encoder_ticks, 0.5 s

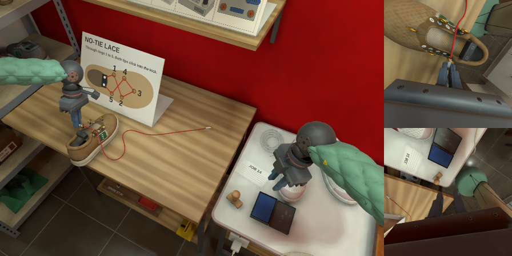R joints 106 81 -114 122 -78 78 102, 570 -431 196, -11 24 -97, -90 -44 0, 24. L joints 99 52 -118 103 107 -83 -46, 688 317 109, -37 1 -93, -93 3 37, 6. Torso joints 666. Base. Camera 151 -287 928, 60 16 -79, 24 -97 -1
3256,2974,753,3440,1165,2937,3206,24,3174,2634,701,3218,3263,1103,1522,6,666,0,0,2048

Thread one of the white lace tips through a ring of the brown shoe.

3256,2974,753,3440,1166,2938,3205,24,3182,2666,687,3208,3255,1097,1481,6,665,0,0,2048
